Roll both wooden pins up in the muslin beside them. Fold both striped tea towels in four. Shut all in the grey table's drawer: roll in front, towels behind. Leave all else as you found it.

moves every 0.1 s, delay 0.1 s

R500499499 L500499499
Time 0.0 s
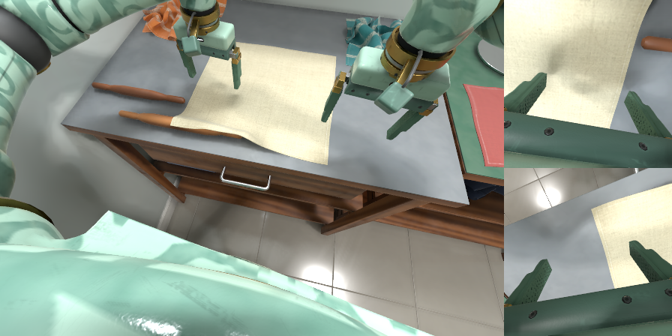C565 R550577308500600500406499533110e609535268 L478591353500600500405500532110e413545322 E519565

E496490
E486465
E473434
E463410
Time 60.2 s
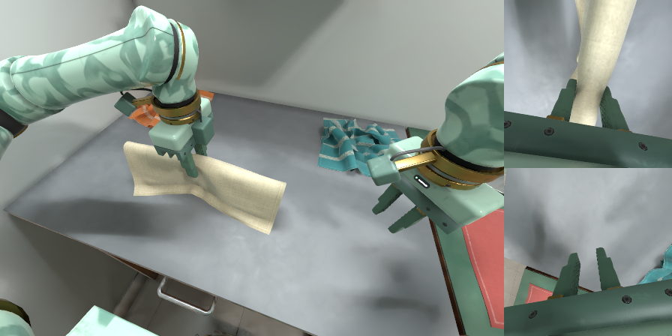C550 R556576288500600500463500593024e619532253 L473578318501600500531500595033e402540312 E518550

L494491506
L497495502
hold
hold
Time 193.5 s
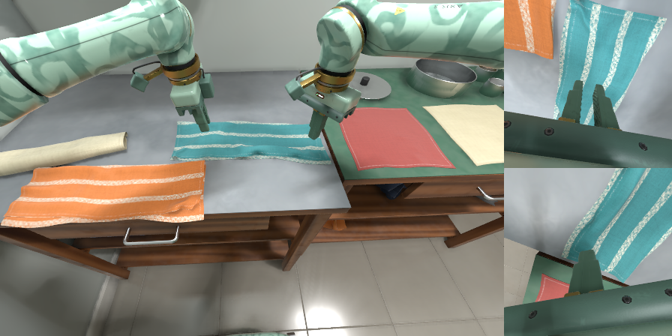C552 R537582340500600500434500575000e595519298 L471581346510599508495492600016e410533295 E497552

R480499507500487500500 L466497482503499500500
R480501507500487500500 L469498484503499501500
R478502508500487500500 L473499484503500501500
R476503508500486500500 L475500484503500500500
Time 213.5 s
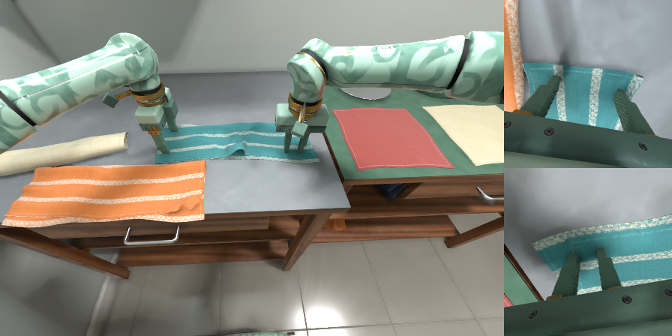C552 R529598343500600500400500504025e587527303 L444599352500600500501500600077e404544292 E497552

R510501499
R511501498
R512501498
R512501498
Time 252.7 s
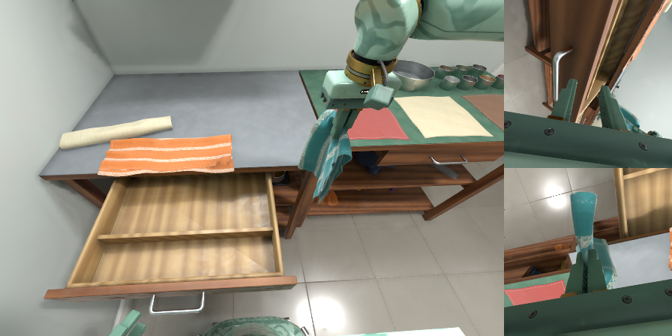C552 R546573331499600500400499495003e607512291 L444625252533544583498412547032e367563223 E497552

L479492522498499497500
L478493528497499498500
L478494532496499498500
L479494534495498498500
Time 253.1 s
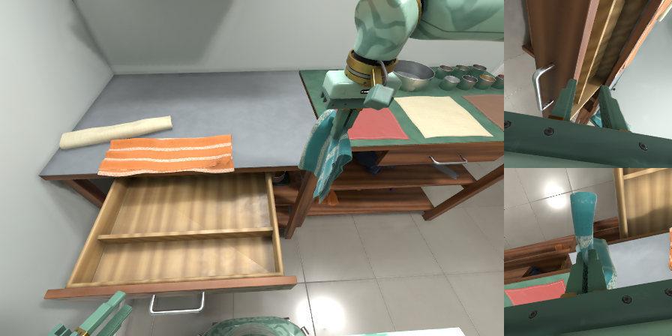C552 R546573331500600500400500495003e607512291 L436622261534546582495414551032e363548222 E497552

L480494535494498497500
L481494533494498497500
L483494531494498498500
L485494529493498498500
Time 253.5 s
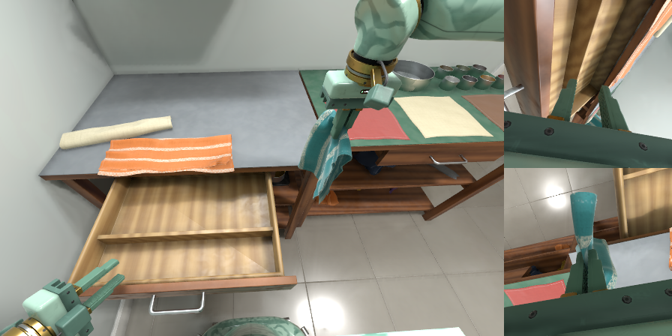C552 R546573331500600500400500495003e607512291 L427620275534552579491419558032e363537220 E497552

L486494527492497498500
L486495525491495498500
L486496523490494498500
L487496522489493499500
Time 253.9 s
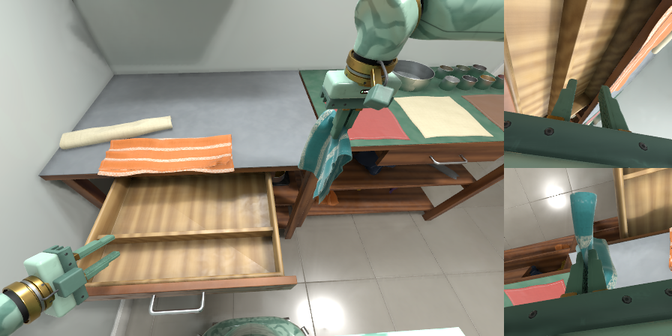C552 R546573331500600500400500495003e607512291 L421618287532559574485426566032e363532218 E497552

L487495522488491499500
L488496521486490498500
L488497521485489498500
L489496520485488499500
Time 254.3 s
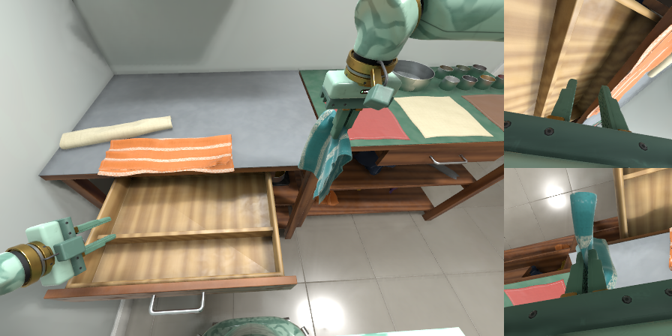C552 R546573331500600500400500495003e607512291 L415617297525570566475439575032e363531221 E497552

L490496518485488499500
L491495518485488498500
L492495518485487498500
L493494518486487498500
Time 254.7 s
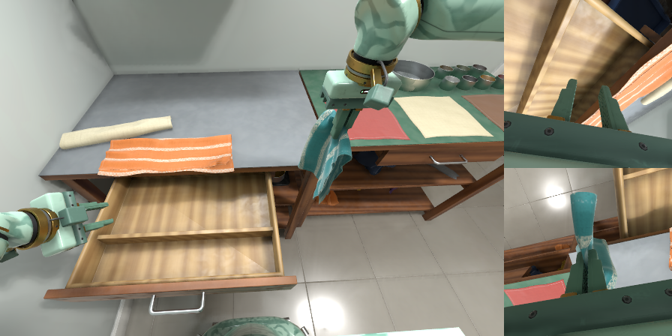C552 R546573331500600500400500495003e607512291 L411615306516582554461455580032e362535226 E497552

L494493518487487498500
L496492518488487498500
L497491518489487499500e505524524
L497489519491487499500
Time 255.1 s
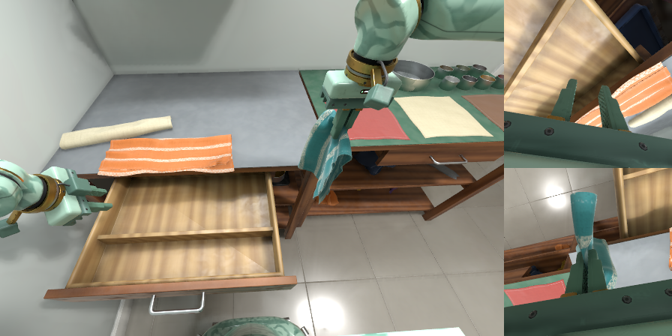C552 R546573331500600500400500495003e607512291 L408612314510591540444472578032e363547233 E497552

L498487520492486499500
L499485520492485499500
L500481521492484499500
L501479521492483499500
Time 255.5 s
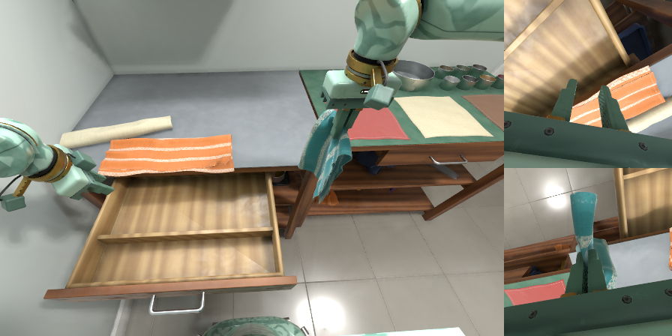C552 R546573331500600500400500495003e607512291 L407607322505595529429483568032e367554244 E497552

L501478521492483499500
L501478520492483499500
L501478519493484499500
L501479517494485499500
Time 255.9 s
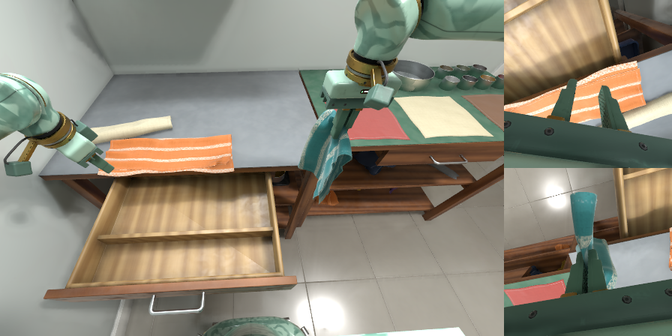C552 R546573331500600500400500495003e607512291 L407598331501598518414492550032e372556258 E497552

L501481514495487499500
L501485511496490499500
L501489507497493500500
L501494504498496500500
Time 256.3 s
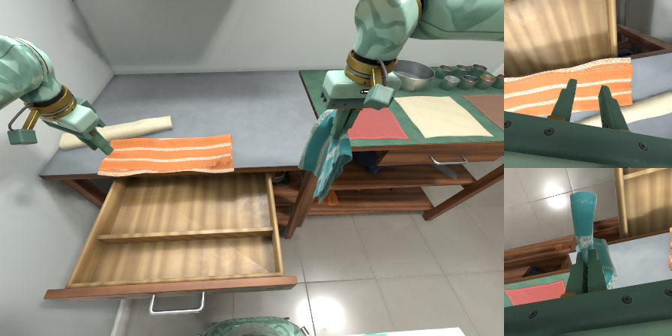C552 R546573331500600500400500495003e607512291 L408591337500599510406497533032e377552268 E497552

hold
L500499500
hold
hold
B500504500
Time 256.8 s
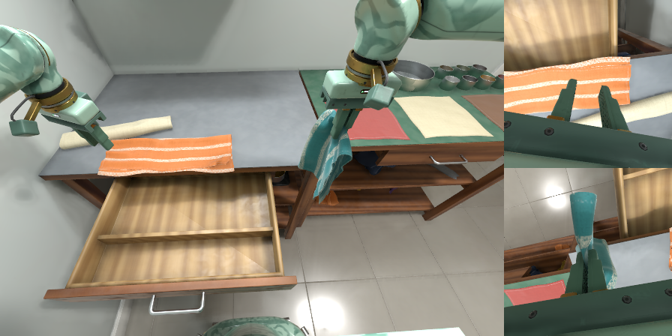C552 R546573331499600500400499495003e607512291 L408589338500600509405497530032e378551270 E497552

B500515500
B500528500
R497499499500499499500 B500535500
B500532501
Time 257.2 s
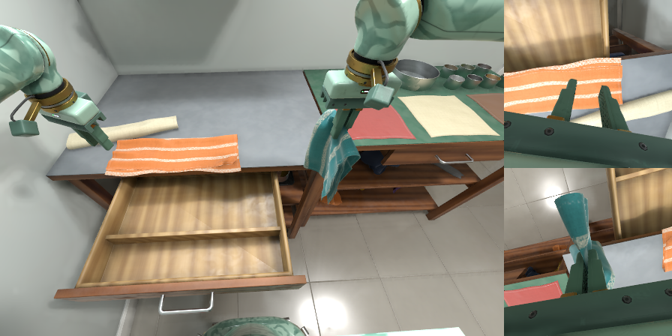C552 R546573331499600500400499495003e609512291 L408589338500600509405497530032e379551270 E497552

B500520501
R503500500
hold
hold
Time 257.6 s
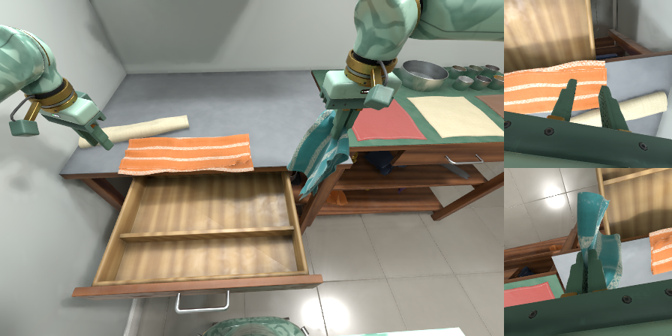C552 R546573331500600500400500495003e607512291 L408590338500600509405498530032e378551270 E497552

hold
hold
hold
hold
